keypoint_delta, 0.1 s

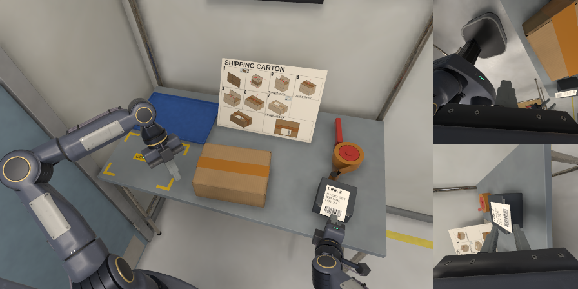R 267 856 318, 35 55 76, -23 84 -50, 30. L -196 718 434, 27 88 -38, 82 0 57, 0. Base. Camera 1832, -8 79 60, 99 10 0

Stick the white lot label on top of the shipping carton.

R508519514499499500499499500 L500500500 B500500500
